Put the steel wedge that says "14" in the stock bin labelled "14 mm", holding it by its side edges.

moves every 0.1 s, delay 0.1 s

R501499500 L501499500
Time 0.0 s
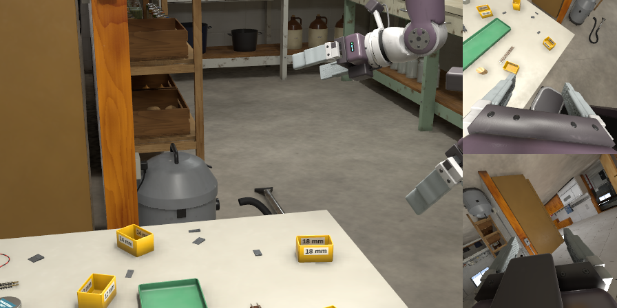C518 R537567585420535548441464428094e586478555 L568583466463576554579494561094e601471437

B503496500
B512486500
B523475500
L495501503 B530467500
B532464500
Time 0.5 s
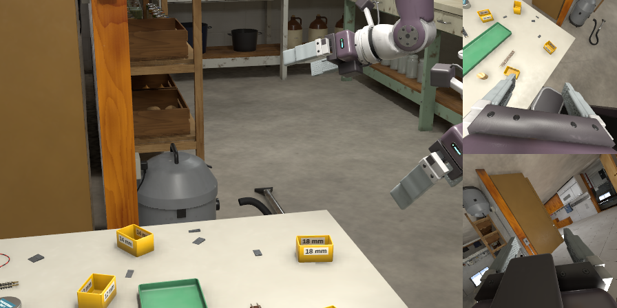C518 R530566589419534548441464428094e580478559 L561582470463575554579495561094e595471441

B530466500
B522475500
B510489500
hold
hold
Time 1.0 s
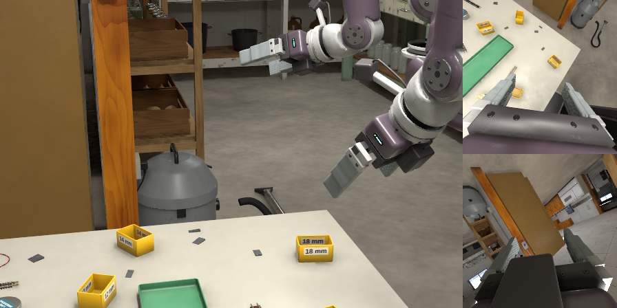C518 R514567599420535548441464428094e564478568 L545583480464576554579494561094e579471450

hold
hold
hold
hold
hold
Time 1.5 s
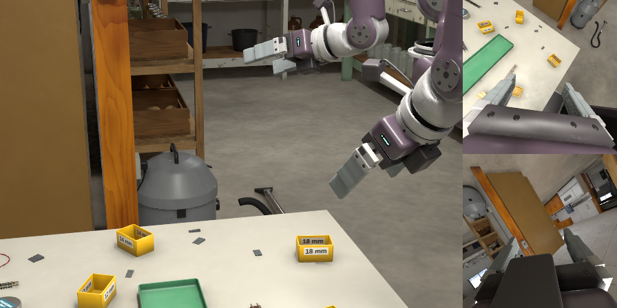C518 R514567599420535548441464428094e564478569 L545583480463576554579494561094e579471450

R503498498
hold
R500500499
R495505493495499500500e493501499
R490512484489498500500e484502500 Le500500500
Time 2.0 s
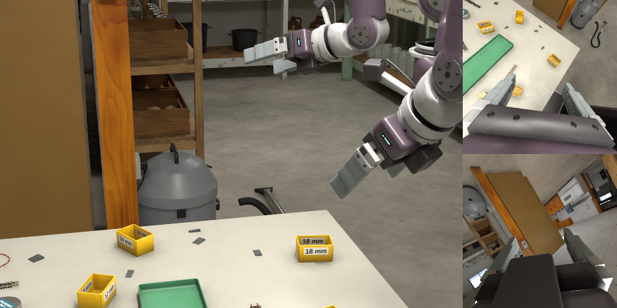C518 R514567598420535548441464428094e564478569 L545583480463576554579494561094e579471450

R486518477482499499500e482500497 Le502500500
R484522472475500497500
R484523470472502495500
R484523469472504493500
R483524468472505491500
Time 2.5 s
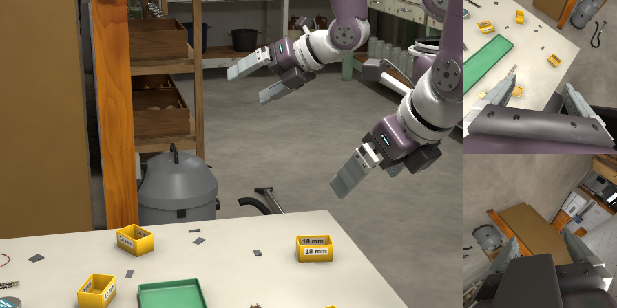C518 R506578585423555531438441448094e556478566 L545583480463576554579494561094e579471450

R482526467472507491500
R480528464473509496500
R477530461474511501500
R477531461474512500500
R479531463475512496460
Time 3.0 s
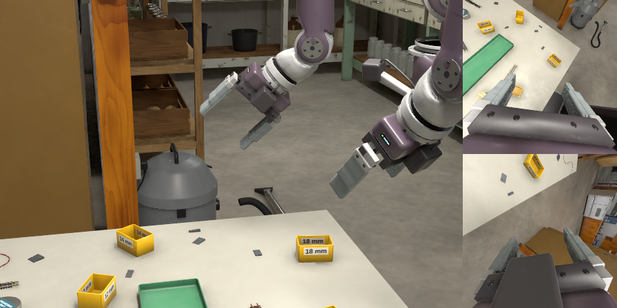C518 R495594566431571512428431492094e545483559 L545583480463576554579495561094e579471450

R484527469480512489460
R489523475485510483460
R492520479488510479478
R494520480490510478500
R494521480492511478500
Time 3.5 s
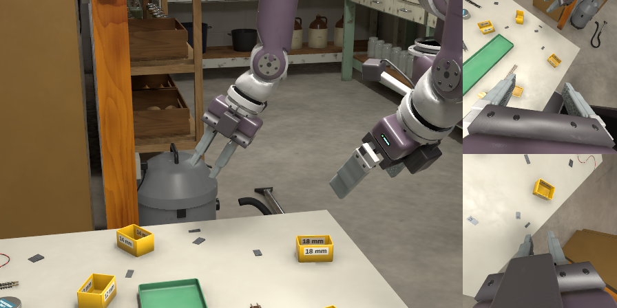C518 R487608552454589501415455528032e535490552 L545583480463576554579495561094e579471450

R494522481493511477500
R496521482495511478500
R497520484498511480500
R497520487499510484500
R498521489499508488500
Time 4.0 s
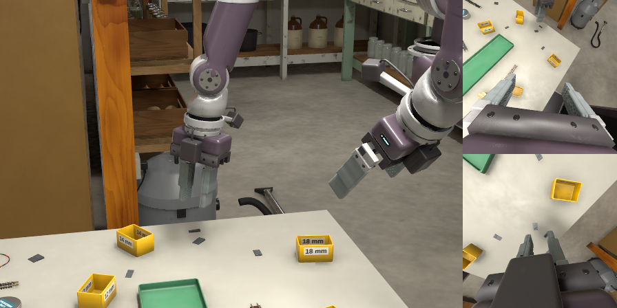C518 R483622543494600500414495550032e522503545 L545583480463576554579494561094e579471450

R499517493500505493500
R500512497
R500507499
R500503499
hold
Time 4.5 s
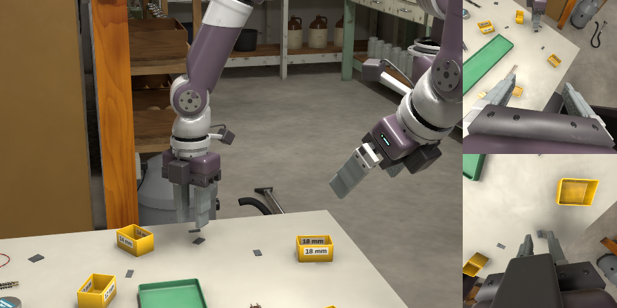C518 R483628541500600500416500554032e519511544 L545583480463576554579494561094e579471450

hold
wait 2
R502498500
hold
R502498500
hold
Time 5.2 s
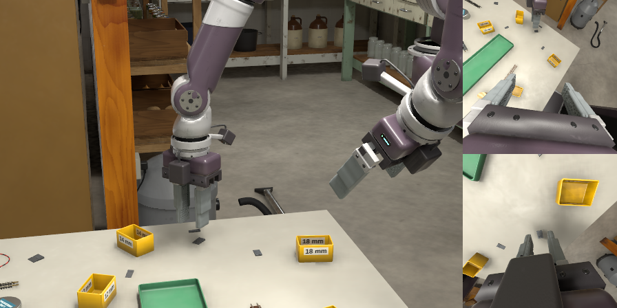C518 R483628541500600500416500554032e519511544 L545583480463576554579494561094e579471450

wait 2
R501500501
R503501502
R504502503
R505502503
R505502503
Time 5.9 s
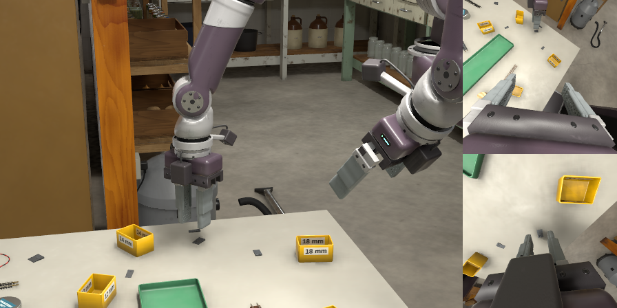C518 R484628542500600500416500554032e519511544 L545583480463576554579494561094e579471450

R504502503
R504504502
R503505501
R502505501
R501504501
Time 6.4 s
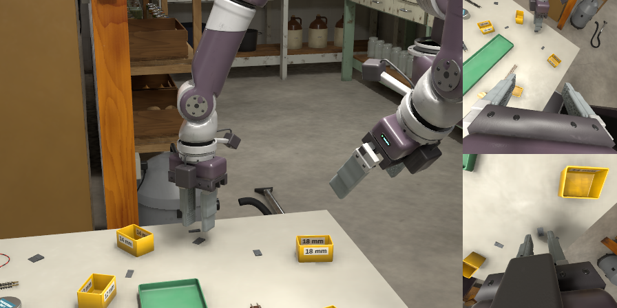C518 R485631543500600500416500554032e519512545 L545583480463576554579494561094e579471450

R502504501
R502505500
R501505500
R501504500
R501504500
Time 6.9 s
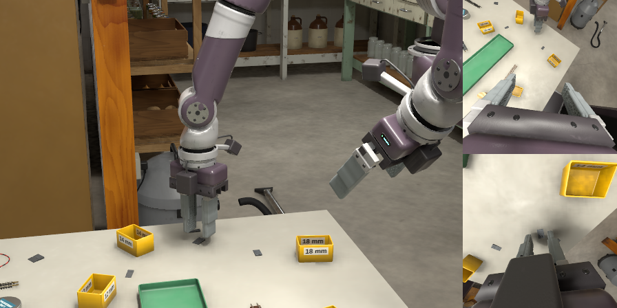C518 R486634543500600500416500554032e519515545 L545583480463576554579494561094e579471450

R501505500
R501505500
R501504500
R501503500
R501502500500501500500
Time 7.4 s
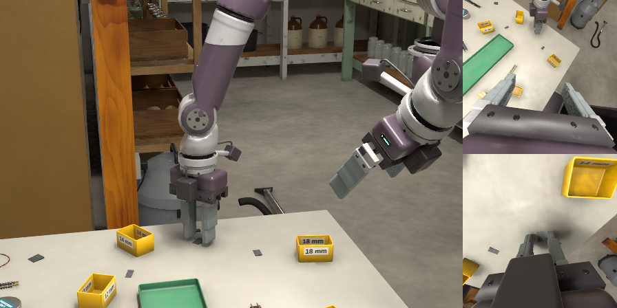C518 R486637543500600500416500554032e519517545 L545583480463576554579494561094e579471450

R501501500
R501501500
hold
R501501500
R501501500
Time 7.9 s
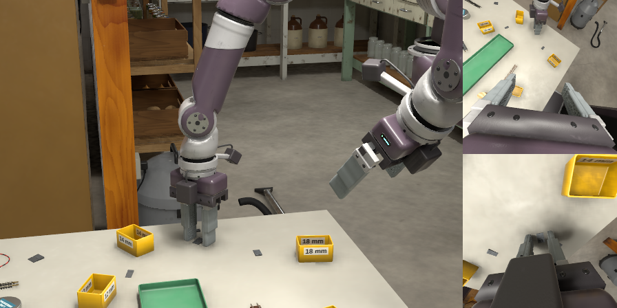C518 R486638543500600500416500555032e518519545 L545583480463576554579494561094e579471450

R501501500
R501499500
hold
hold
hold
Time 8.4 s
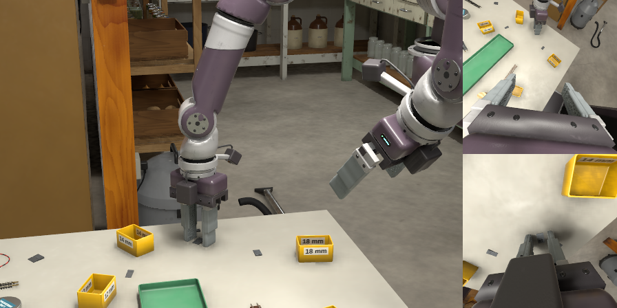C518 R486638543500600500416500555032e518519545 L545583480463576554579494561094e579471450

hold
hold
hold
R501498500500500500468
hold
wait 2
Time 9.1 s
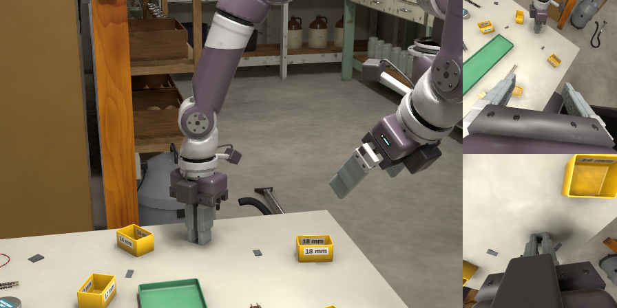C518 R486638543500600500416500555013e518519545 L545583480463576554579494561094e579471450

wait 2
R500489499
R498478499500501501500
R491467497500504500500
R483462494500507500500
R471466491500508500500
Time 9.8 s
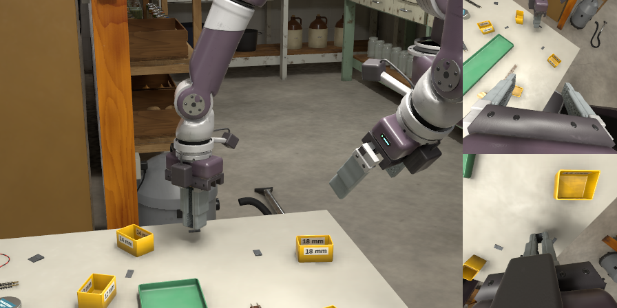C518 R483628543499600500419500558013e519512545 L545583480463576554579494561094e579471450

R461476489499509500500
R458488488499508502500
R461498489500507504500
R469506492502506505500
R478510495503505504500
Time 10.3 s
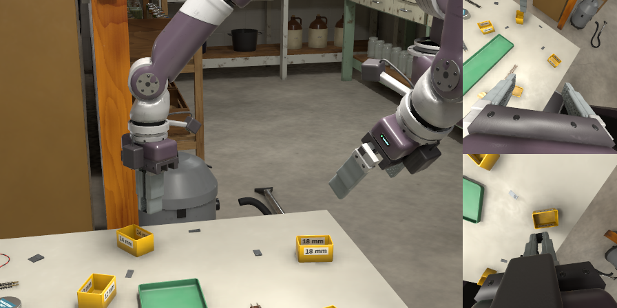C518 R462620537497600501428498570013e516515543 L545583480463576554579494561094e579471450

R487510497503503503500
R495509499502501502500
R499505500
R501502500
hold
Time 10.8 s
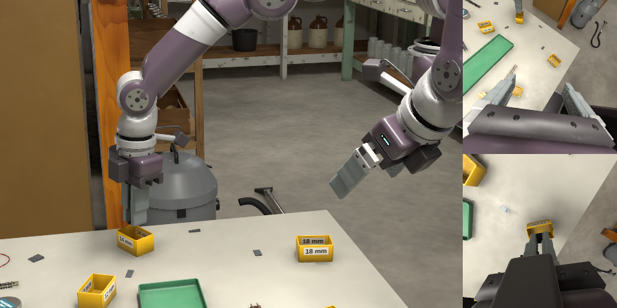C518 R457625536494600504431493572013e515524541 L545583480463576554579494561094e579471450

hold
hold
R500505501
R499512502
R500516502500499500500
R500516502
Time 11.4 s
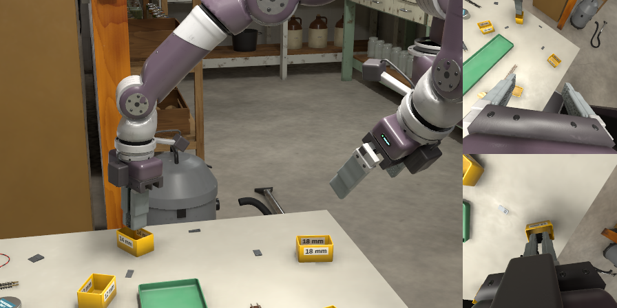C518 R457628537494600504431493572013e515527541 L545583480463576554579494561094e579471450

R500514501
R500511500
R501508500
R501505500
R501503500
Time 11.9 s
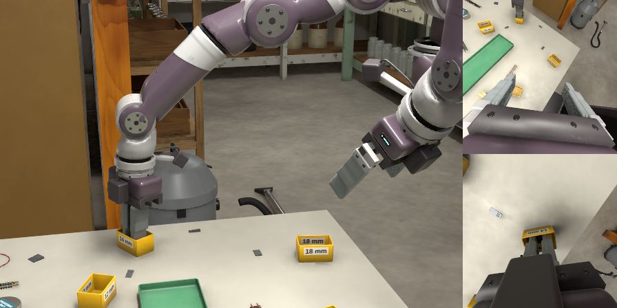C518 R457635537494600504430493571013e515536541 L545583480463576554579494561094e579471450

R500501500
R500500500
R501501500
hold
hold
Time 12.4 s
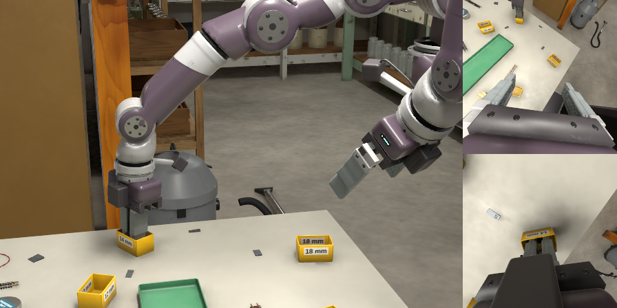C518 R456637537494600504430493571013e515538541 L545583480463576554579494561094e579471450

hold
R502498500500500500510
R501498500500500500506
R501499500
hold
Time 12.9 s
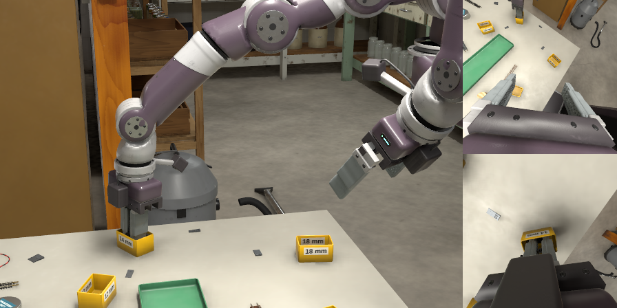C518 R456637537494600504430493571013e515538541 L545583480463576554579494561094e579471450

hold
hold
R502495500
R502489500
R502482499
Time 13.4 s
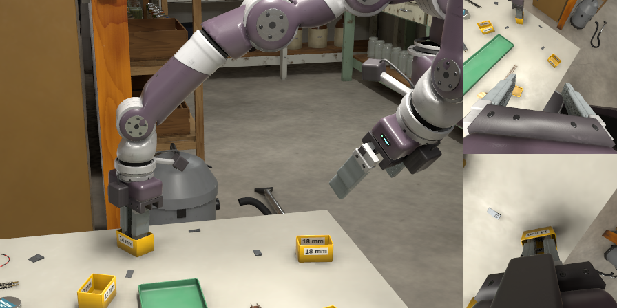C518 R457636537494600504430493571019e515537541 L545583480463576554579494561094e579471450

R503476499
R503471499500500503500
R503467499499500507500
R505466500497500511540
R508468501496500513540
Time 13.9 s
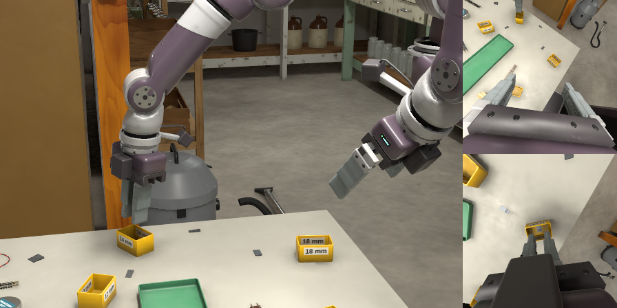C518 R457622537486599503431488571020e516520541 L545583480463576554579494561094e579471450

R510471502496500515540
R511473502496500515535
R512477502497499512500
R511482503499499507500
R508488502499500503500
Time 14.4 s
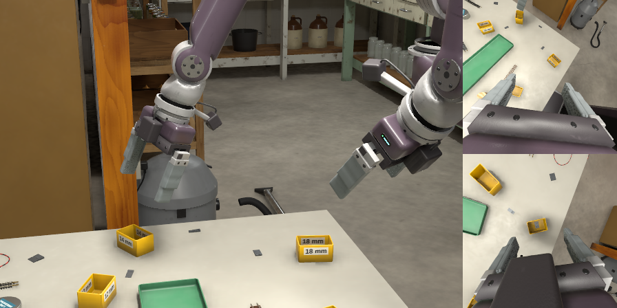C518 R463608538462592496435476572094e524499543 L545583480463576554579494561094e579471450

hold
R502499500500500500500
hold
hold
hold
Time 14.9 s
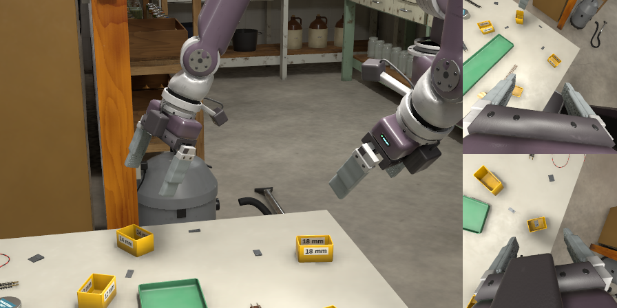C518 R464606538461592496435475572094e526495544 L545583480463576554579494561094e579471450

hold
hold
hold
hold
hold
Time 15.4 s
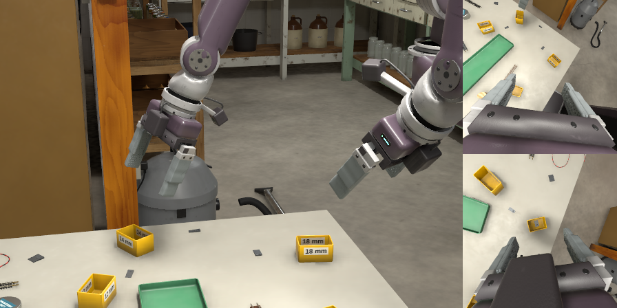C518 R464606538461592496435476572094e526495544 L545583480463576554579494561094e579471450

hold
hold
hold
hold
hold
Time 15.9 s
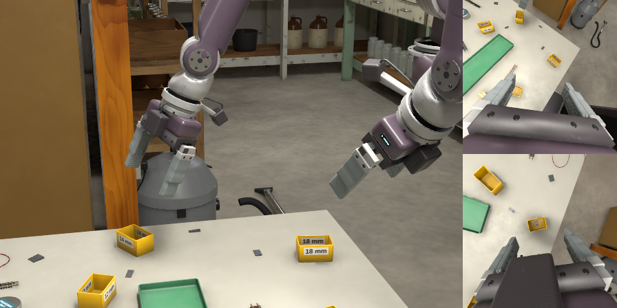C518 R464606538461592496435476572094e526495544 L545583480463576554579494561094e579471450

done
